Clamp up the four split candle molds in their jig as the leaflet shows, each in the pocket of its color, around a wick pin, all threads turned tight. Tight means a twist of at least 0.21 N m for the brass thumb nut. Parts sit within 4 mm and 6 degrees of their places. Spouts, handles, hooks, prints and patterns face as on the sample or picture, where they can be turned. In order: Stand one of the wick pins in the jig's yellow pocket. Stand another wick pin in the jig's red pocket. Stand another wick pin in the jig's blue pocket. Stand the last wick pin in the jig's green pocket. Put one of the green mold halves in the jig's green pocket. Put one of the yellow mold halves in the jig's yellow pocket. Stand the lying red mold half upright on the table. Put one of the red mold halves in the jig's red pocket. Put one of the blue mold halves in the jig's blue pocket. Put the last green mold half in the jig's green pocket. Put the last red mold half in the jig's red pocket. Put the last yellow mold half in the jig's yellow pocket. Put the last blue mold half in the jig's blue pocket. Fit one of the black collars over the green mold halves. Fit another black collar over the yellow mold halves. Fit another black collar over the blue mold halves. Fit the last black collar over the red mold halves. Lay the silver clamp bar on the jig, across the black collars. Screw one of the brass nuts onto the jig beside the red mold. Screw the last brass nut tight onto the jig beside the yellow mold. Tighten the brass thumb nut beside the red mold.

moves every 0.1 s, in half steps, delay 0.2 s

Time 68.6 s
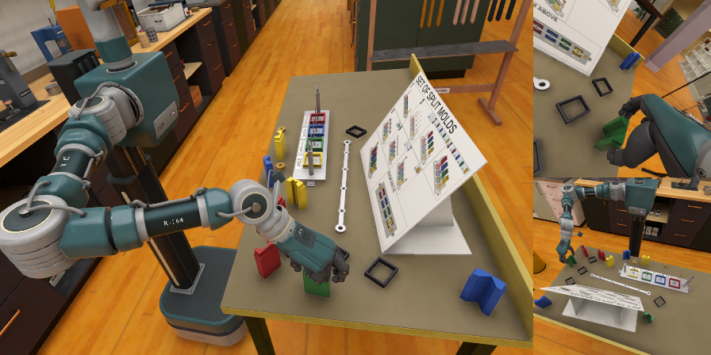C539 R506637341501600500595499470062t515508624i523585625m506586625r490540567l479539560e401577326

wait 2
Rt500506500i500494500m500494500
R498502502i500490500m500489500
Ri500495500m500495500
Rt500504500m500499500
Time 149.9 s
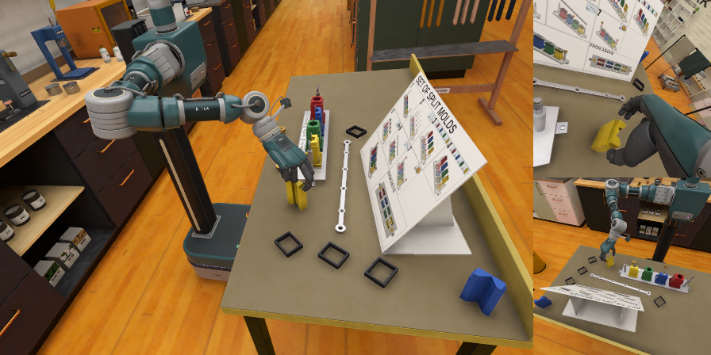C539 R500634409501600499572499431063t515508625i524585625m506586626r490540566l479539560e402566405

R498504504
hold
hold
hold
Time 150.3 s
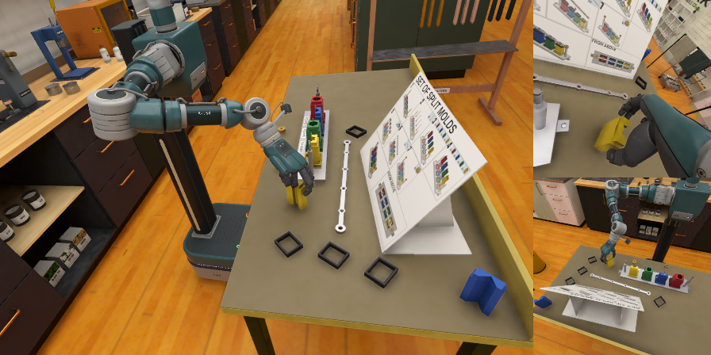C539 R500637409501600499572499431063t515508625i524585625m506586626r490540566l479539560e403567405

R500500502t500505500i500494500m500494500
R500502502t500510500i500489500m500489500
Rt500503500i500498500m500498500
R498500502t501511499i499496500m500496499r500500498l500501498
Rt501520497i499492499m500493498r500500497l501500497
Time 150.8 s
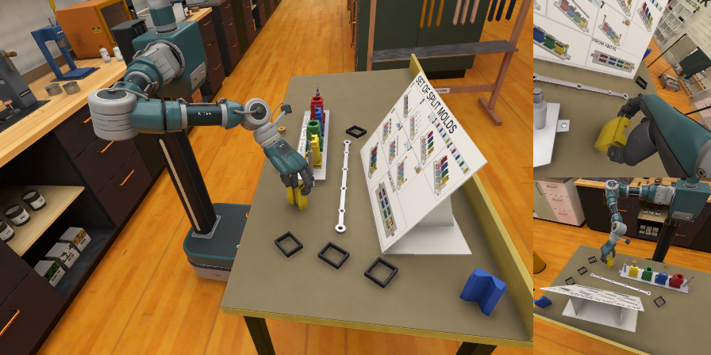C539 R500637409501600499572499431052t515512625i524579626m506579626r490540566l479539560e403567405

Rt502525495i499488498m499489497l501500497
Rr500500497l501500497
Rt502526495i499485498m499486497r500500497
R498490502m500486497l500500498
R498478504r500500497l500500498
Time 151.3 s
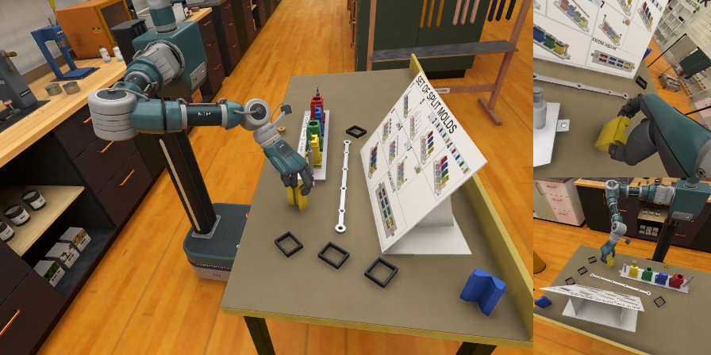C539 R500637409501600499572499431048t515516624i523579625m506579625r490540562l479539556e403567405

R498464504500498498500t502526494l500500498
R498458504
R498468502i499487498r500501498l500501498
R500484502
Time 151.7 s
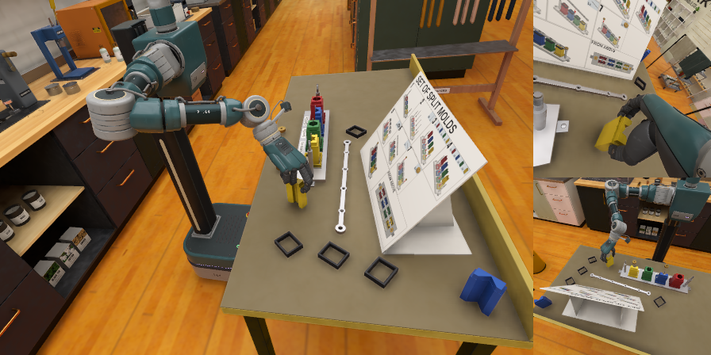C539 R500633409501600499573499432048t515515624i524578625m506578625r490540559l479539553e401566405

Rt501525495m500488497
Rr499501499l500501499
hold
R497494508498494500500t501523495i499488498r500501499l500501499
